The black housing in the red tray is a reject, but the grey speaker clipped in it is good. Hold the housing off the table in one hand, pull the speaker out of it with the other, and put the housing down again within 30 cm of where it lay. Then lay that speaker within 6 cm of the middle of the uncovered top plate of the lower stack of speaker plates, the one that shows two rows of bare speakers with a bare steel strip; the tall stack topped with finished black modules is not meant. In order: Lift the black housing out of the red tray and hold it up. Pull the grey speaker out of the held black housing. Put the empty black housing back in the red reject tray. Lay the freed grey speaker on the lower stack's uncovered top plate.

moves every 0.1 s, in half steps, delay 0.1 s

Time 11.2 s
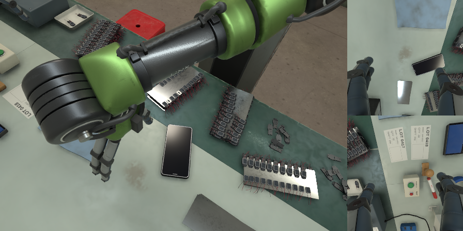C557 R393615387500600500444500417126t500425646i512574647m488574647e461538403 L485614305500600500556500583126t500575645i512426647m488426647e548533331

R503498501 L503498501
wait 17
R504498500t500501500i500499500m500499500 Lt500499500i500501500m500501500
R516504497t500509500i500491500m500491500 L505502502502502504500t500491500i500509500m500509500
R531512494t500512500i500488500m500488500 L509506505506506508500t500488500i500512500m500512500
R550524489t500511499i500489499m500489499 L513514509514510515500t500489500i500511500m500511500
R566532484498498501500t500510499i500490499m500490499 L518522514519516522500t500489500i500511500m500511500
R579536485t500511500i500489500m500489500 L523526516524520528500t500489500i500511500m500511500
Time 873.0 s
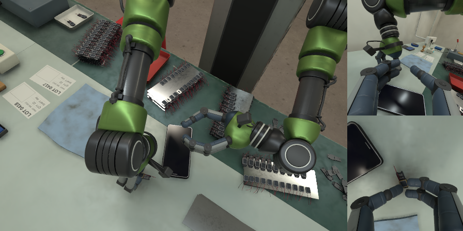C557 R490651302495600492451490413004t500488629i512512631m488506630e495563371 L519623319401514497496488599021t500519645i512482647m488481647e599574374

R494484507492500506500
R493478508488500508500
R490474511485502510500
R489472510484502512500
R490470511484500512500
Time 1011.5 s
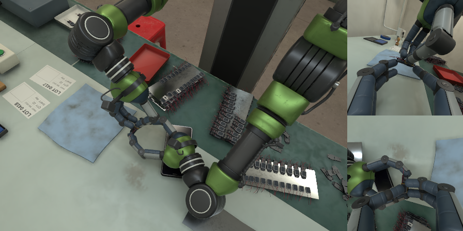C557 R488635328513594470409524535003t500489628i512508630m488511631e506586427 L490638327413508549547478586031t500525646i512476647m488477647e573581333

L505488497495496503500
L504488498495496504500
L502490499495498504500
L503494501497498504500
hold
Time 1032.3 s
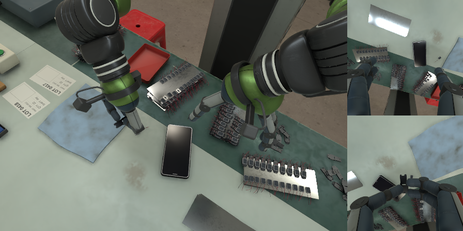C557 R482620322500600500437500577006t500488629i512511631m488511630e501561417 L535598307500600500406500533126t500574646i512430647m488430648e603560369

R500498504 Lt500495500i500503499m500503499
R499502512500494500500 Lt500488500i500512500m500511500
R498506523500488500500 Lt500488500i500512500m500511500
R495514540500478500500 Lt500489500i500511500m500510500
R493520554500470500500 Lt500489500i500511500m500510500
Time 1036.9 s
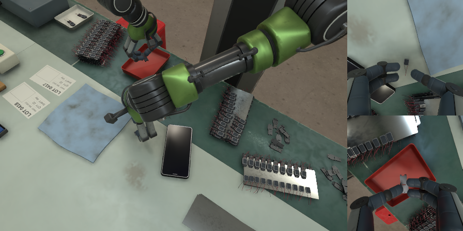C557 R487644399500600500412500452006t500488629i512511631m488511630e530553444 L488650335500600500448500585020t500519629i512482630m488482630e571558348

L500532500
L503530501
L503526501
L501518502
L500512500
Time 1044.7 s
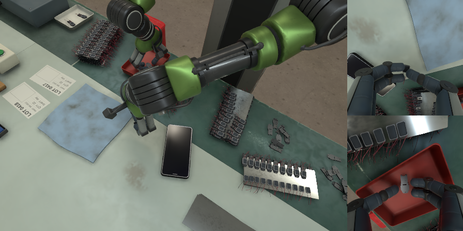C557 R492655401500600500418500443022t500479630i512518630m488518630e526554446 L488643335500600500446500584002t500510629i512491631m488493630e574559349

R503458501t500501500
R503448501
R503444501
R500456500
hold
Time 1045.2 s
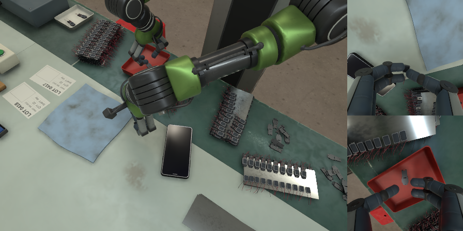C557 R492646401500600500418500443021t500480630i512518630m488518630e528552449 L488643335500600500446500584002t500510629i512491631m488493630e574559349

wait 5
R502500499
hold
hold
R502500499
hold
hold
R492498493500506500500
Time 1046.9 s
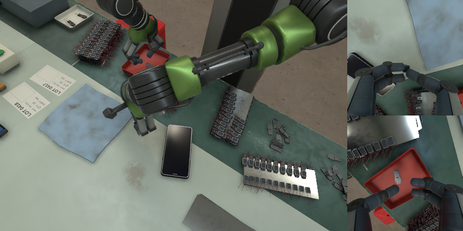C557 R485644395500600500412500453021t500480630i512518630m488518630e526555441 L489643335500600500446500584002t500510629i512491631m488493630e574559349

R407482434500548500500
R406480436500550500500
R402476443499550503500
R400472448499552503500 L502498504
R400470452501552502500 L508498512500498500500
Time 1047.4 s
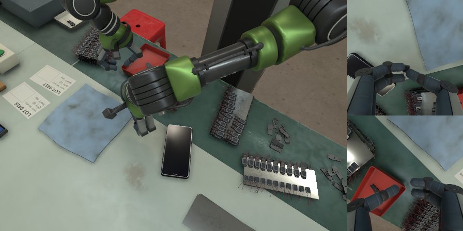C557 R467640382500600500401500484021t500480630i512518630m488518630e515560428 L488643335500600500446500584002t500510629i512491631m488493630e574559349

R398466453500554500500 L514498524
R397466456500554500500 L528496544500494500500
R397466456500554500500 L539494563500492500500
R405468459500550500500 L549492581500488500500
R413470462498544501500 L555492589500488500500
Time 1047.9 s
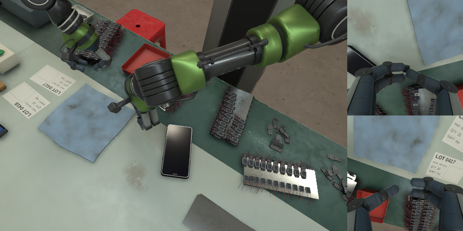C557 R446634373500600500402500521021t500480630i512518630m488518630e501561418 L492643342500600500443500582002t500510629i512491631m488493630e582561353

R433476470498536501500 L557494592500488500500
R449482478498526501500 L557496592500488500500i500504498
R472488487500516500500 L556498591501488502500
L555502589501488502500
L555504589501488502500
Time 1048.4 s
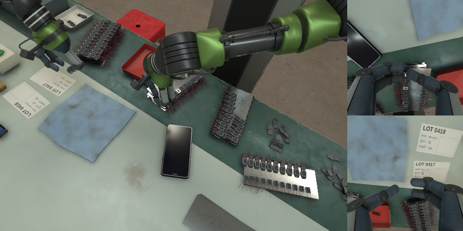C557 R434631368501600500408501540021t500480630i512518630m488518630e494561414 L503642360500600499436500577002t500510629i512491631m488493630e597561357

L555506587500488500500
L554506585502488499500
L549506581502488499500
L541506567503490501500
L531504552
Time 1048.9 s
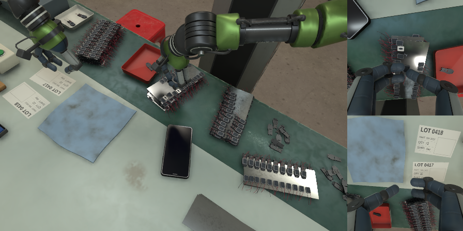C557 R434630368501600500409500541021t500480630i512518630m488518630e493561414 L512643376500600500430501572002t500510629i512491631m488493630e607560354

L522502532501496502500
hold
hold
hold
hold
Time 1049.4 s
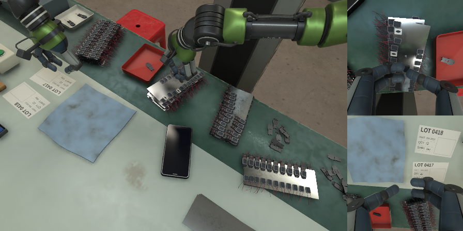C557 R434630368501600500409500541021t500480630i512518630m488518630e493561414 L515644382499600500429500570002t500510629i512491631m488493630e608560353

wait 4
L502500499
hold
hold
L503500501
hold
hold
L501506502496498497500
L499514503496498495500
L496524502492496493500
L495530503489494492500
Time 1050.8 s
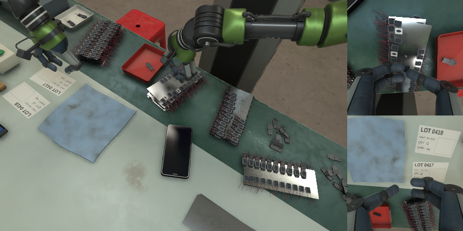C557 R434630368500600500409500541021t500480630i512518630m488518630e493561414 L515645382501600499428502569002t500510629i512491631m488493630e607560353

L496532502
L498530501493496494500
L500526500
L503522501
L503516501
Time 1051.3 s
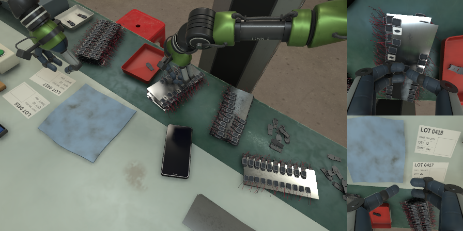C557 R434630368501600500409500541021t500480630i512518630m488518630e493561414 L515651381506600494426508567002t500510629i512491631m488493630e602561354

L501512502
hold
hold
hold
hold
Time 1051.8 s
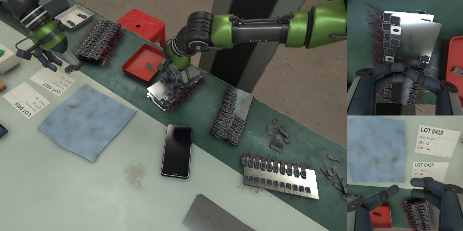C557 R434630368501600500409500541021t500480630i512518630m488518630e493561414 L515653382506600494426508567002t500510629i512490631m488492630e601561354

Lt500499500i500502499
Lt500500501i500501500
Lt500502500i500498500m500498500
Lt500504500i500497500m500497500
Lt500505500i500495500m500496500
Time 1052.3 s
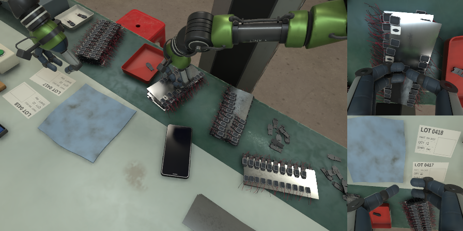C557 R434630368501600500409500541021t500480630i512518630m488518630e493561414 L515653382505600494426508567003t500511629i512490631m488492630e601561354

Lt500504500m500496500
Lt500504501
hold
Lt500503501
hold
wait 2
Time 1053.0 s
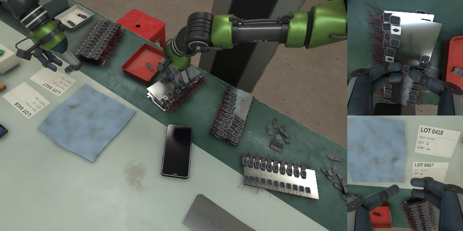C557 R434630368501600500409500541021t500480630i512518630m488518630e493561414 L515653382506600494426508567013t500516628i512485632m488487630e601561354

L503496501
L503492501
L503482501
L500474500t500499500m500499500
L500462500i500500499
L500454500m500498500
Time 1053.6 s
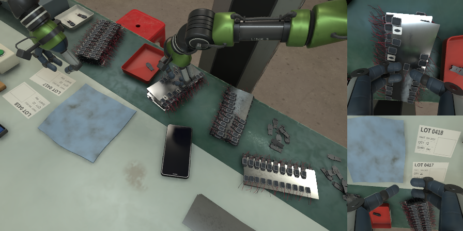C557 R434630368501600500409500541021t500480630i512518630m488518630e493561414 L515649382505600494426508567014t500516629i512485631m488487630e603561354

L503446501
L503446501
L503460501
hold
hold
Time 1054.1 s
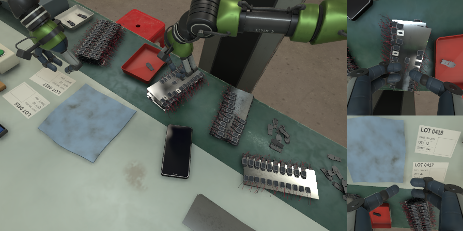C557 R434630368501600500409500541021t500480630i512518630m488518630e493561414 L515641381506600494426508567014t500516629i512485631m488485630e605560353

hold
hold
Rt500496500i500504500m500505500 L503486496t500505500i500495500m500495500
Rt500488500i500513500m500513500 L504470489t500513500i500487500m500487500
Rt500480510i500520510m500520510 L508448474t500520506i500479506m500480506
Rt500482512i500518512m500518512 L513432454t500517511i500483510m500483510
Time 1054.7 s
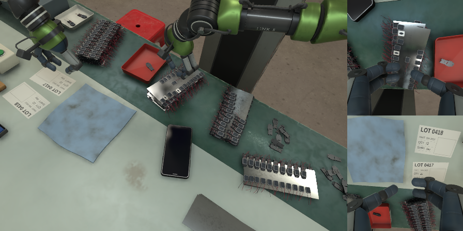C557 R434630368501600500409500541036t500473630i512526631m488526631e493561414 L515638381506600494426508567030t500524629i512477631m488477631e607560353

Rt500489509 L520432422
L525442395t500508506i500492506m500492506
L531454374
L532458367m500497502
L532462372
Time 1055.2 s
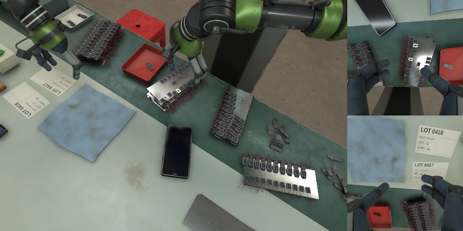C557 R434630368501600500409500541066t500458642i512541642m488541642e493561414 L519627363505600494426508567065t500542641i512459642m488459642e615559358

L529466384
L525474408
L519482433
L510490460
L506494480
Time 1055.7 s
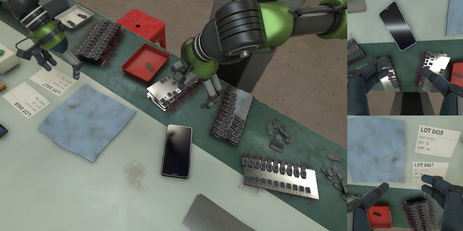C557 R434630368501600500409500541066t500458642i512541642m488541642e493561414 L524621344505600494426508567066t500542641i512459643m488459642e615558364

hold
hold
L503500501
hold
hold
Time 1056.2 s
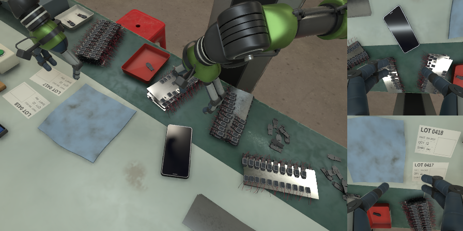C557 R434630368501600500409500541066t500458642i512541642m488541642e493561414 L524621342506600494426508567066t500542641i512459643m488459642e614558365

hold
hold
hold
hold
hold
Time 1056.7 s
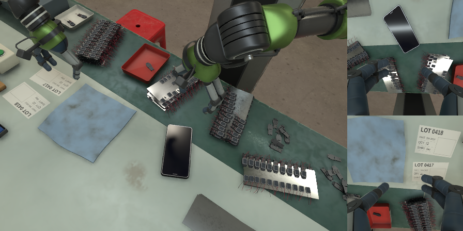C557 R434630368501600500409500541066t500458642i512541642m488541642e493561414 L524621342506600494426508567066t500542641i512459643m488459642e615558365

done
